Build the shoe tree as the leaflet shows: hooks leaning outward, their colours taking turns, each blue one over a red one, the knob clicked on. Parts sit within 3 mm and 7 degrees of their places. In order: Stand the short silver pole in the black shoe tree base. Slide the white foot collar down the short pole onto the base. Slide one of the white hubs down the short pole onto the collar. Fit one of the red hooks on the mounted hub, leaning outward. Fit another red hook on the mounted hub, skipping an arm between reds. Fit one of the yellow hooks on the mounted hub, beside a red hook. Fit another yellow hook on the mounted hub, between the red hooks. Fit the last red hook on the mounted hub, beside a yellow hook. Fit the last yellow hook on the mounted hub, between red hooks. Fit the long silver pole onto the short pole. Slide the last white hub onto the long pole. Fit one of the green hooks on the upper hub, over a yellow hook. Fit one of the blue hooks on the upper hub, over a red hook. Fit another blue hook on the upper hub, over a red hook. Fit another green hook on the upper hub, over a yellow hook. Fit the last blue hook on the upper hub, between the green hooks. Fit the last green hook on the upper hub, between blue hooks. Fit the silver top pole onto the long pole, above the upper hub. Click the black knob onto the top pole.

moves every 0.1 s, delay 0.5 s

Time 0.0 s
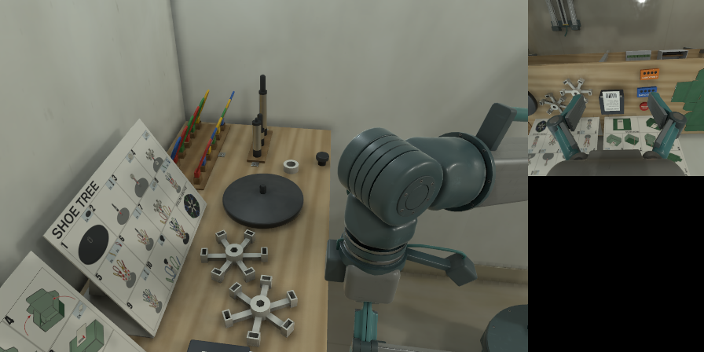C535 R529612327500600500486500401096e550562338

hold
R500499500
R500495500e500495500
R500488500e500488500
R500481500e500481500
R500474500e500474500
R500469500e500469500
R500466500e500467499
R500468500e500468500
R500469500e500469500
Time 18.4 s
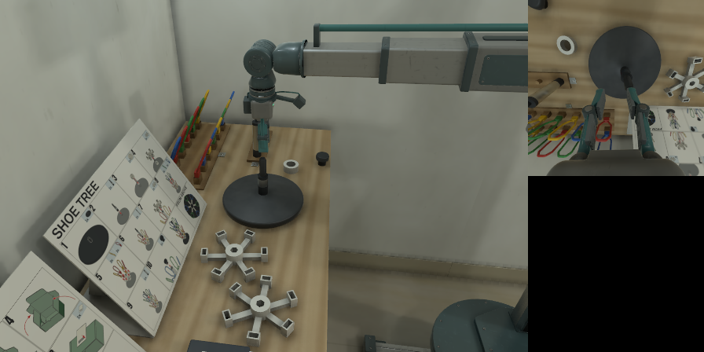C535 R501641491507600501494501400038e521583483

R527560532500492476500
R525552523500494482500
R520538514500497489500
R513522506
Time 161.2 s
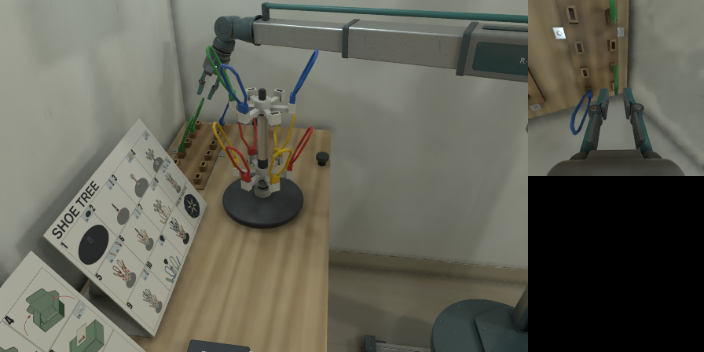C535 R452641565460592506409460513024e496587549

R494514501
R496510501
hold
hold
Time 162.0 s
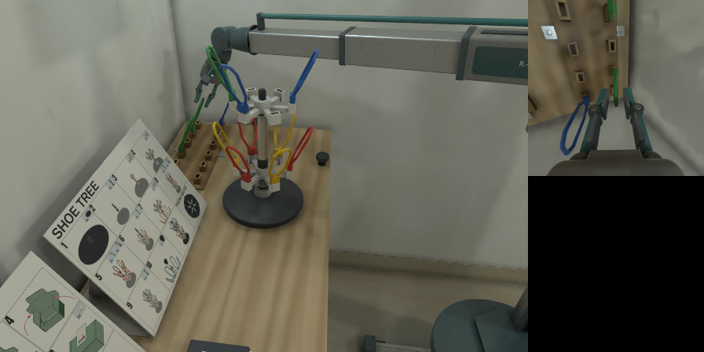C535 R449649566460591506410459514024e493595550

hold
hold
hold
hold
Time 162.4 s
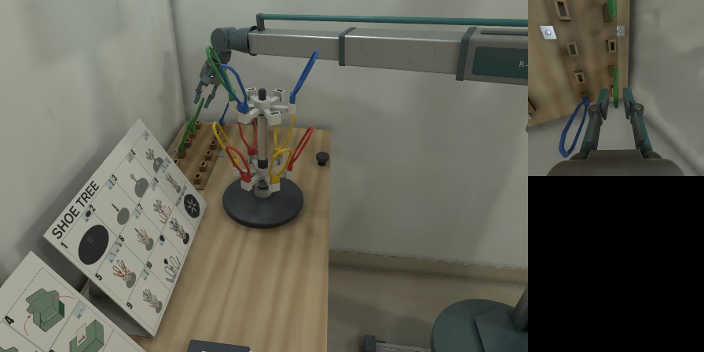C535 R449649566460591506410459514017e493595550

hold
hold
R500498500
R500494500
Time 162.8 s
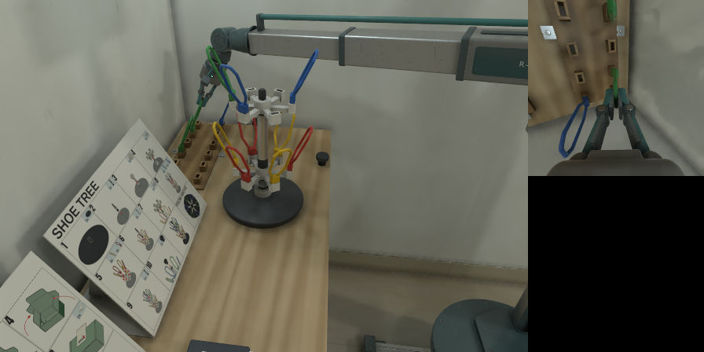C535 R449649566460591506410459514005e493595550

R500488500
R500483499
R503478497
R507473493
R517462485
R528451476500498500500
R536443469501494499500
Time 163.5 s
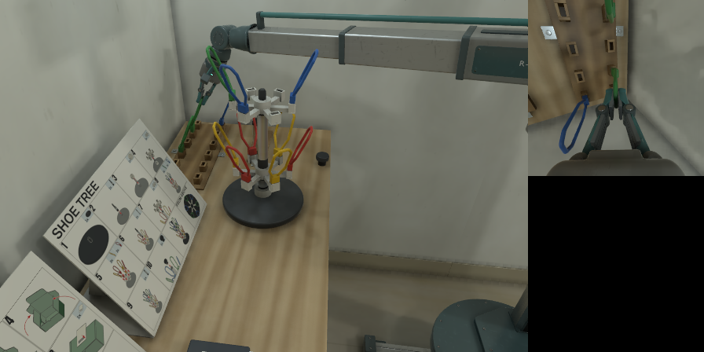C535 R449646566460591506410459514005e493592550

R540440465501489497500
R541439464501484496500
R541439464501480496500
R541439464500477496500
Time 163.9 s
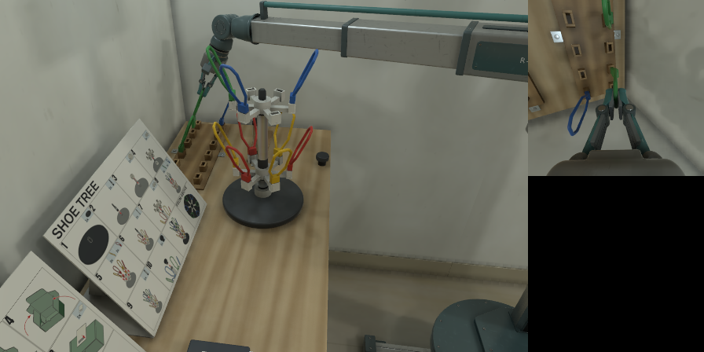C535 R454633561460591506410459513005e497582546

R540439465500475496500
R540439465500473497500
R540439464500471497500
R542441461499470498500
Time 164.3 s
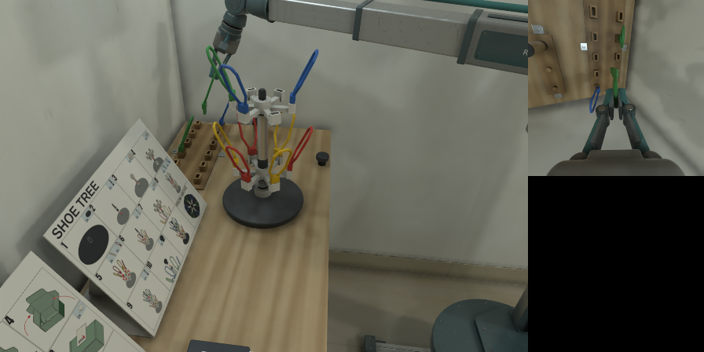C535 R468613549463593500407463496005e509563537

R544444458499470498500
R546450455498471499500
R548456452498473500500
R549464449498475501500
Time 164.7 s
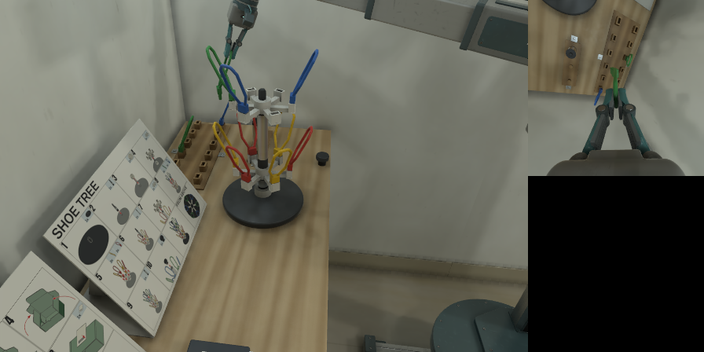C535 R479595539467594491411466471005e520545531

R550471447498477501500
R548477448498480501500
R543483451498484501500
R533492462498489501500
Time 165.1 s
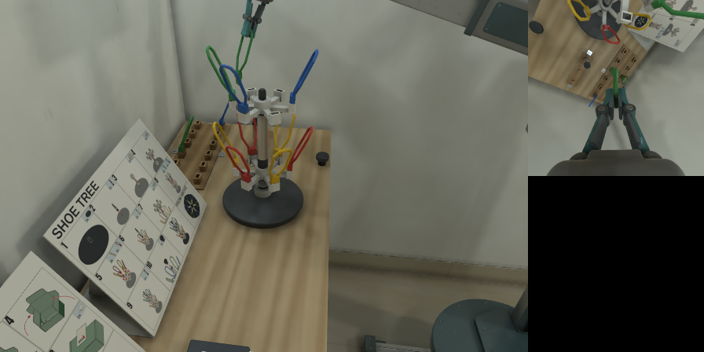C535 R496576522473594479426466442005e531530523

R522500474499493501500
R512505487
R505507495499498500500
R501506499
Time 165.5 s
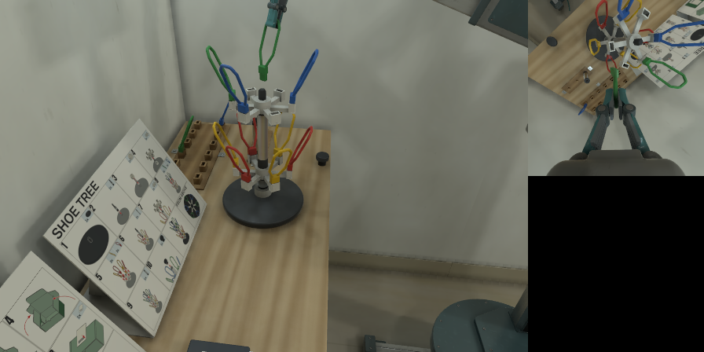C535 R510569507477593473440464429005e544523511

hold
hold
hold
R501501500
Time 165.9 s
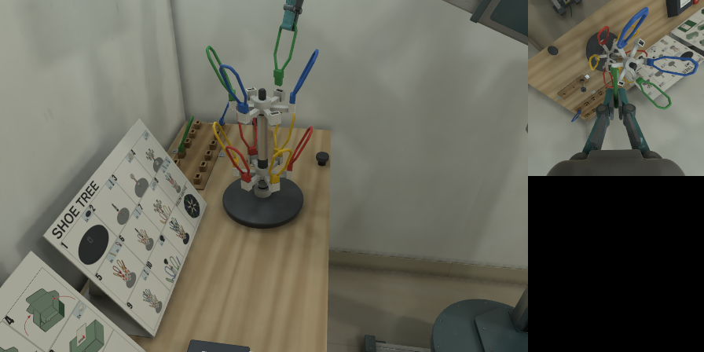C535 R516570501478593470445463426005e550524506

R501503500
R501506500
R501508500
R500509500
R500510500
R500511500
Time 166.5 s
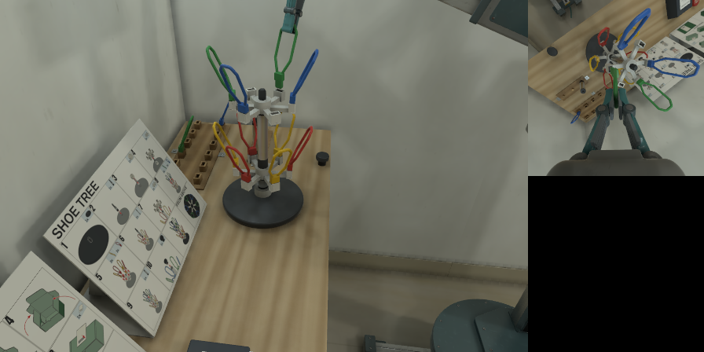C535 R516571501478593470445462426005e549525506

R500511500
R500509500
R500506500
R500504500
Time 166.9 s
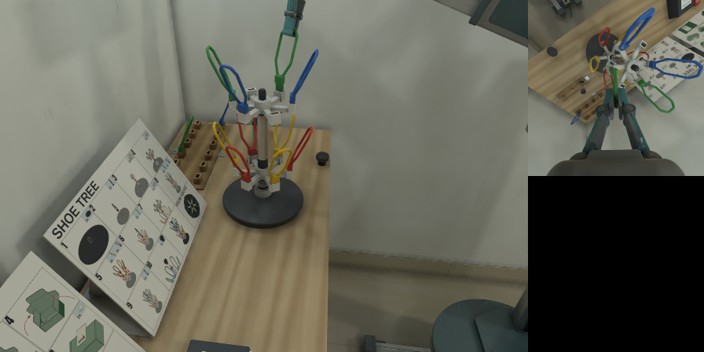C535 R516574501478593470445462426005e550528506

hold
hold
hold
R500500500500500500518
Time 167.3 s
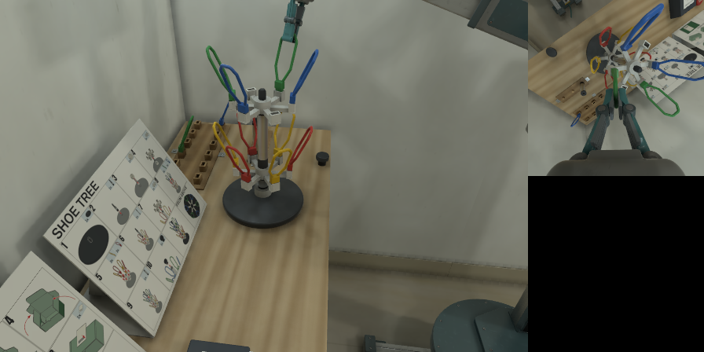C535 R516577501478593470445462426005e550531506

hold
hold
hold
hold
hold
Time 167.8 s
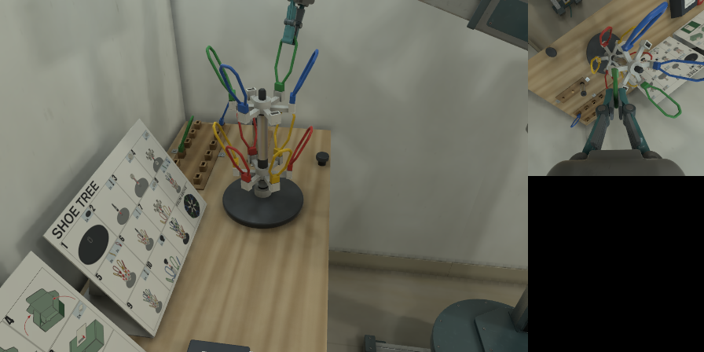C535 R516577501478593470445462426005e550531506

hold
R501497501
R502494502
R503487504
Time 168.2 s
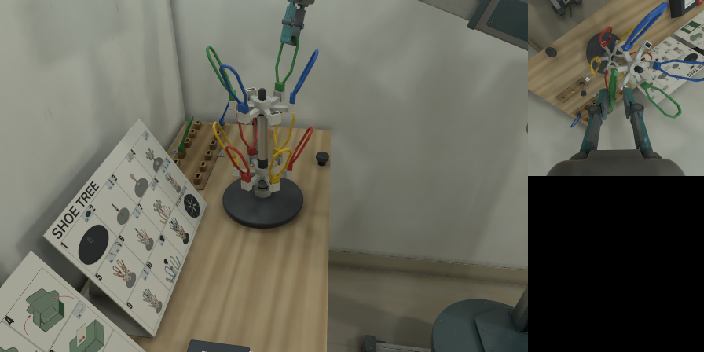C535 R516577501478593470445462426024e550531506

R504482506
R505479508500501500500
R504480511
R497487521501504500500
R489495534502506499500
R481505547504511498500
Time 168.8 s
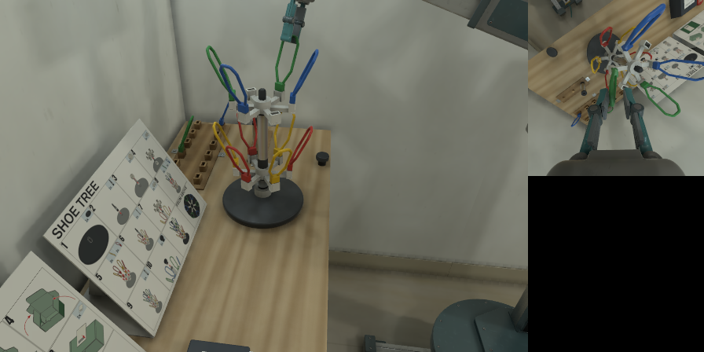C535 R517575501478593470445462426024e550528507

R476515557505515498500
R472524561506519498500
R470533563507522498500
R470541562507525499500
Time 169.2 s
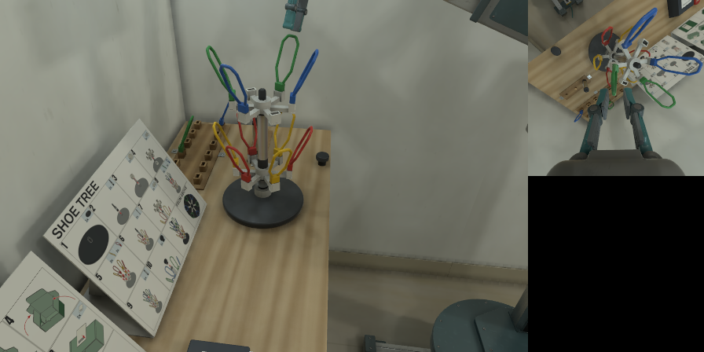C535 R517569506477593471443463427024e550524512

R470548559508528500500
R470553555508530502500
R471557552508530503500
R472558548508530504500
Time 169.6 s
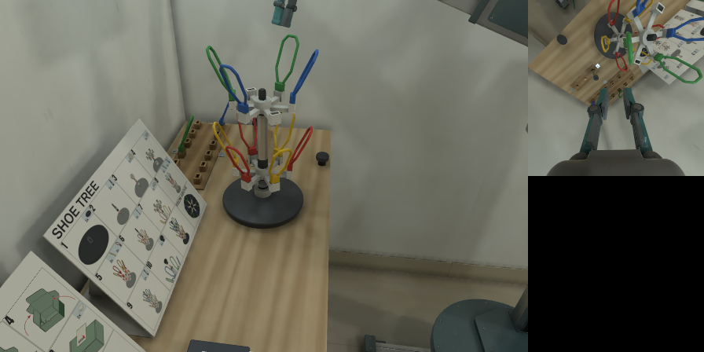C535 R508575527475595481428469438024e543528524

R473558546508529505500
R473559543507528506500
R472562542507527507500
R471565540506525508500
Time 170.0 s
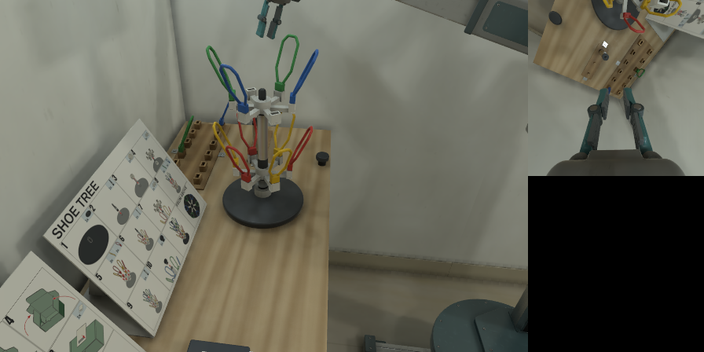C535 R499589543471596496414472458024e535541533

R471566536506523508500
R472565531505520507500
R474561526504516506500
R480549519503511505500
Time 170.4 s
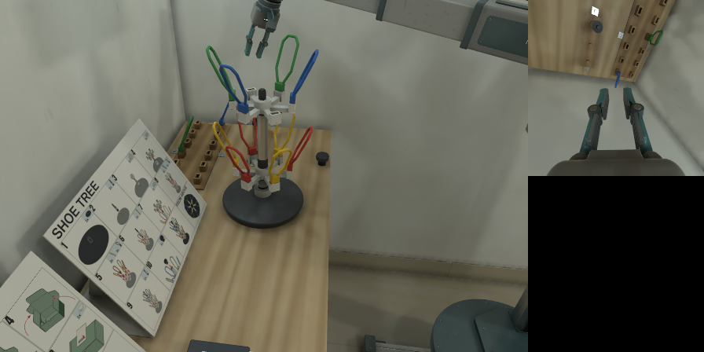C535 R490609559468594513406470485024e528559538

R486534512
R493518505
R497507502
hold
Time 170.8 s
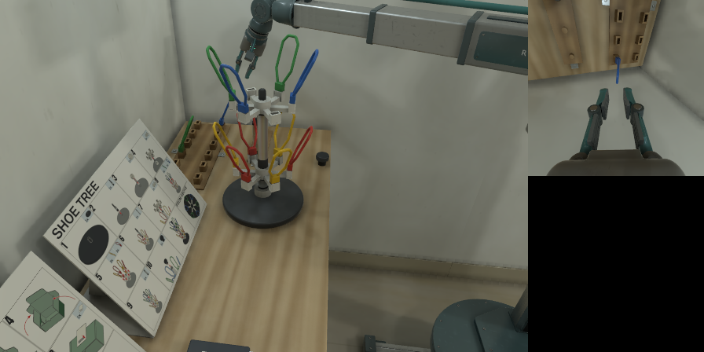C535 R481630571466590527407463507024e520580542

R500501500
hold
hold
R498503501
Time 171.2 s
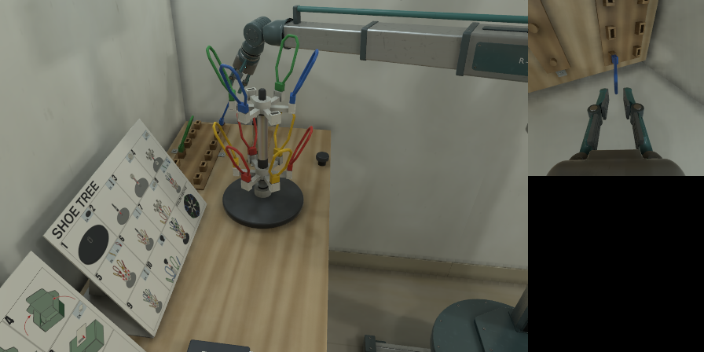C535 R476641575465588531410459513024e517589543

R497507502499500500500
R495511504
R494514505
R493516506
R493516505
R495513505
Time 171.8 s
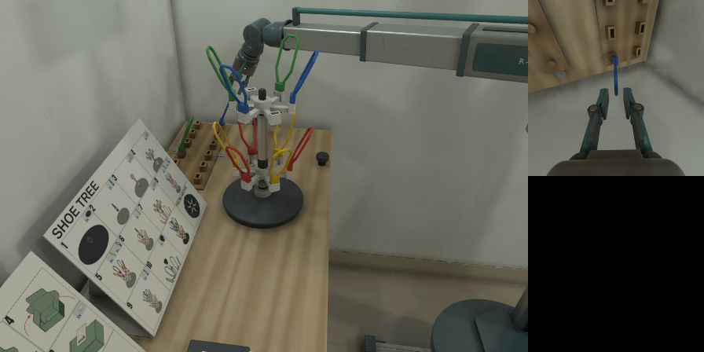C535 R476642575465588531410459513024e517589543

R497509503
R499505502
hold
hold
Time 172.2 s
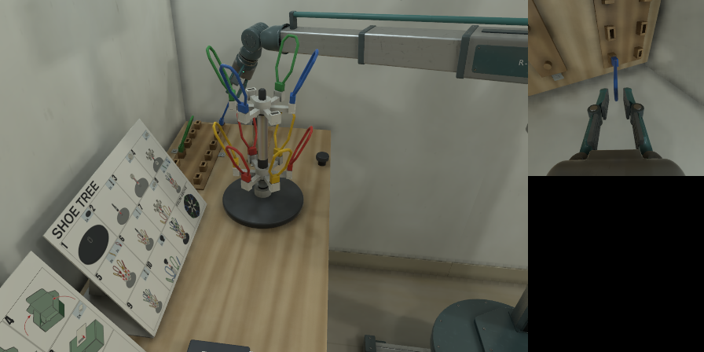C535 R474646577465588531410460513024e514594545

R500500500500500500476
hold
hold
hold
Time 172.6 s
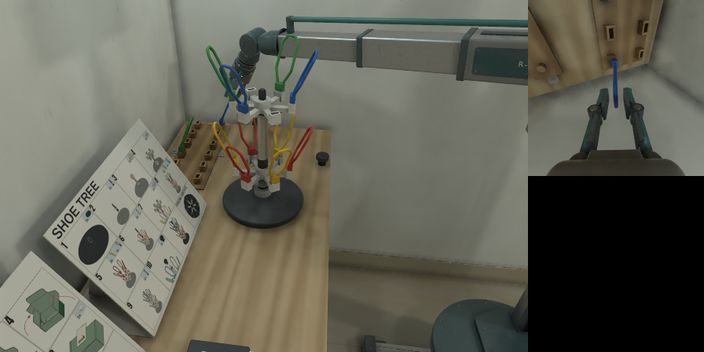C535 R473649578465588531410459513024e514596546

hold
hold
hold
hold
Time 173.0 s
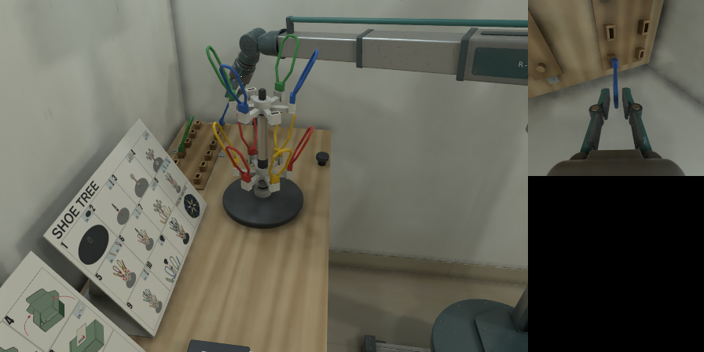C535 R473649578465588531410459513010e514596546

hold
hold
R500498500
R500495500
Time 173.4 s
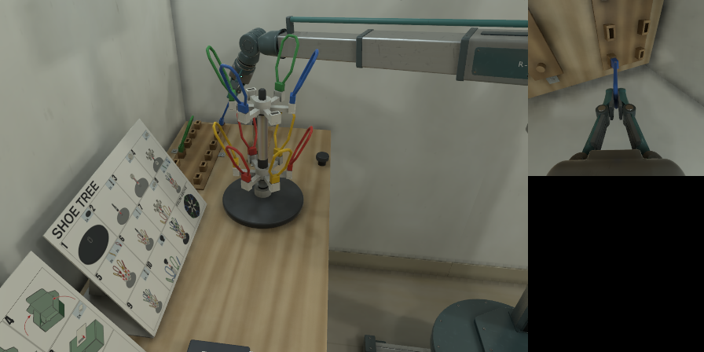C535 R473649578465588531410459513005e514596546

R500488500
R500482500
R500473499500497499500
R500465497500493497500
R501451492500485494500
R503440485500477490500
R505433476499469488500
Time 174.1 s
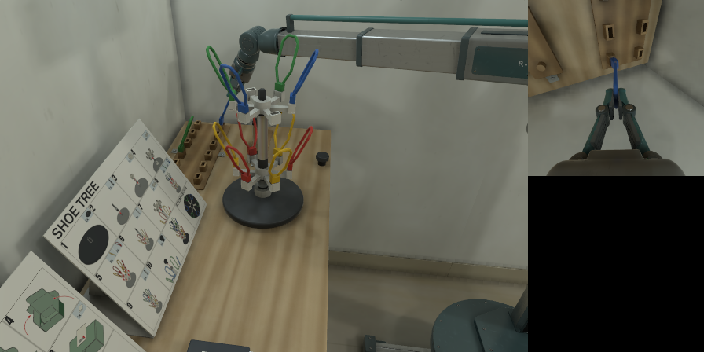C535 R473646578465588531410460513005e514593546

R506433469499464487500
R507437464498460488500
R507441461497458489500
R507445458496457491500
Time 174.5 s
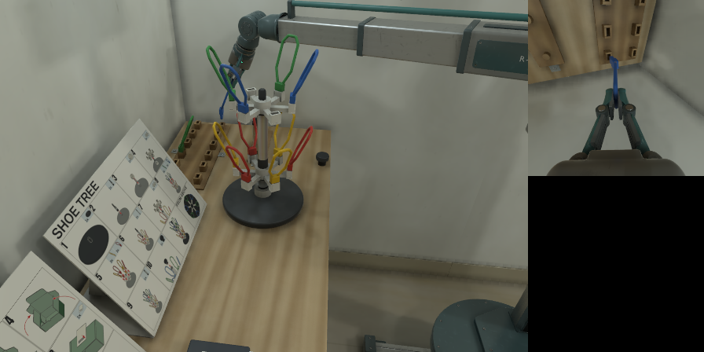C535 R473632576466590526406465501005e513580547

R507447457496456492500
R508450457495455494500
R508451457494455496500
R508452457493455499500
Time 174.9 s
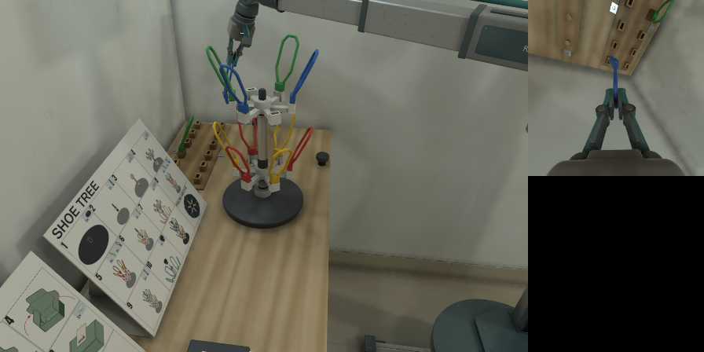C535 R476609563472595509413478456005e513558545

R508452455493455501500
R510455451493456502500
R511459446492458504500
R514465439491459505500
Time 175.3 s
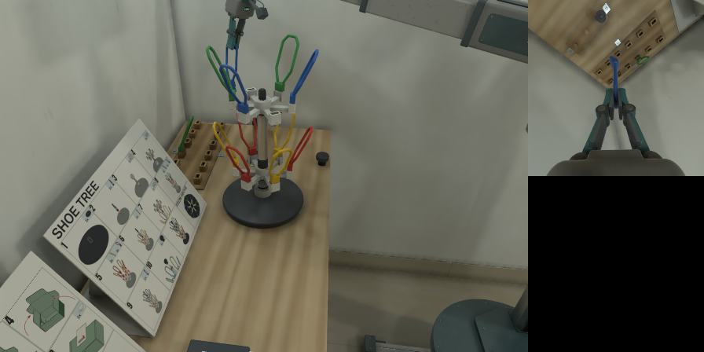C535 R478594551477597494438481424005e512542541

R516470434491460507500
R517475433491464507500
R516480436492470507500
R513488449494479506500
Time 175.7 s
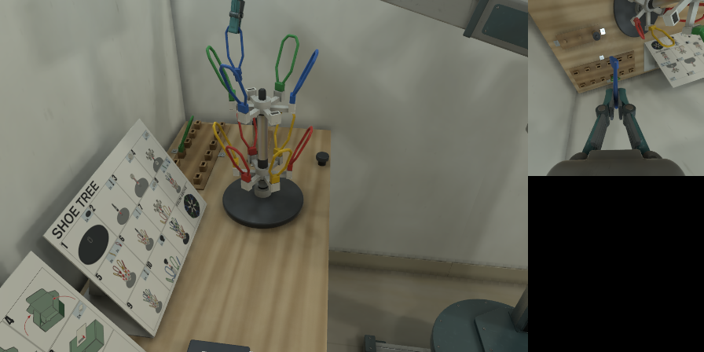C535 R481579535483596476483473405005e512530536

R509497464496486504500
R505504480
R502507492
hold
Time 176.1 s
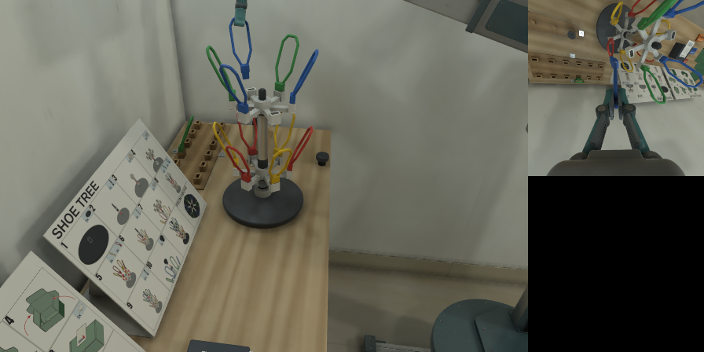C535 R486570514489592461524465410005e514524524

R500503500
hold
hold
hold
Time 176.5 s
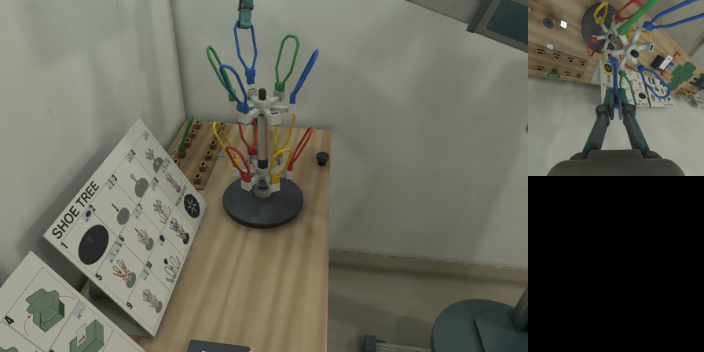C535 R489570504491590457537463415005e515525518

R500501500
R500503500499500500500
R500506500
R500508501
R500510501
R500510500
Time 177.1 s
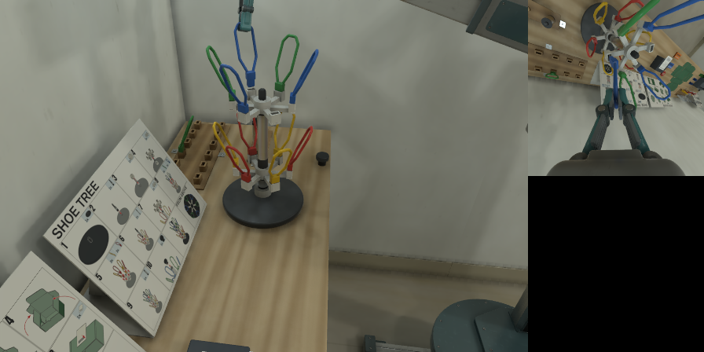C535 R489571504491590457537463415005e515525518

R500511500500499500500
R500511500
R499509500
R499507500500499500500
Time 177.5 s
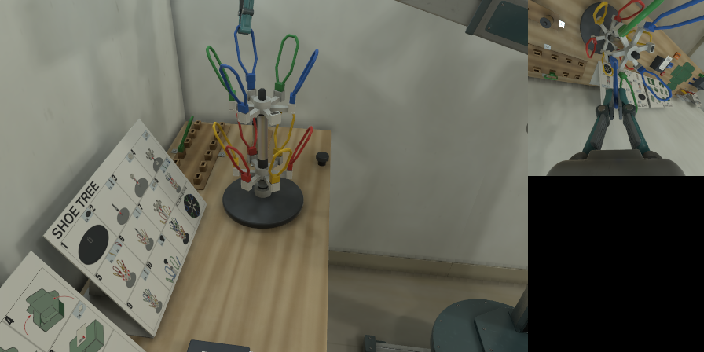C535 R489573504491589456537462415005e515528518

hold
R500502499
hold
hold
